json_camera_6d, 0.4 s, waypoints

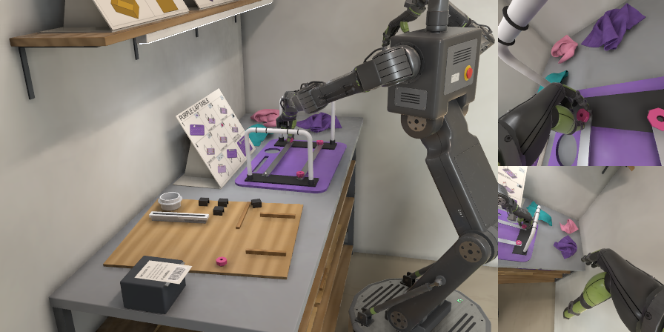R 598 -489 2076, 5 93 36, -69 -22 68, 96, tips 15 -12 123, 21 106 124, 4 106 125, -13 107 122, -28 104 102. L 177 -119 2196, 6 93 36, 20 35 -92, 5, tips 1 -31 125, 28 -58 125, 7 -45 70, -10 -42 62, -21 -41 56. Base. Camera 742, -5 -93 -36
{"right": {"position": [0.598, -0.489, 2.076], "rotation": [-0.718, 0.286, -0.635, -0.694, -0.224, 0.684], "gripper": 0.096, "thumb": [0.015, -0.012, 0.123], "index": [0.021, 0.106, 0.124], "middle": [0.004, 0.106, 0.125], "ring": [-0.013, 0.107, 0.122], "little": [-0.028, 0.104, 0.102]}, "left": {"position": [0.177, -0.119, 2.196], "rotation": [0.979, -0.122, 0.162, 0.195, 0.347, -0.917], "gripper": 0.005, "thumb": [0.001, -0.031, 0.125], "index": [0.028, -0.058, 0.125], "middle": [0.007, -0.045, 0.070], "ring": [-0.010, -0.042, 0.062], "little": [-0.021, -0.041, 0.056]}, "base": [0.000, 0.000, 0.000]}

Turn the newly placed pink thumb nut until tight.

{"right": {"position": [0.598, -0.488, 2.077], "rotation": [-0.718, 0.287, -0.634, -0.694, -0.224, 0.684], "gripper": 0.096, "thumb": [0.015, -0.012, 0.123], "index": [0.021, 0.106, 0.124], "middle": [0.004, 0.106, 0.125], "ring": [-0.013, 0.107, 0.122], "little": [-0.028, 0.104, 0.102]}, "left": {"position": [0.176, -0.119, 2.197], "rotation": [0.979, -0.122, 0.161, 0.194, 0.349, -0.917], "gripper": 0.012, "thumb": [0.002, -0.026, 0.124], "index": [0.028, -0.067, 0.125], "middle": [0.007, -0.045, 0.070], "ring": [-0.010, -0.042, 0.061], "little": [-0.021, -0.041, 0.056]}, "base": [0.000, 0.000, 0.000]}
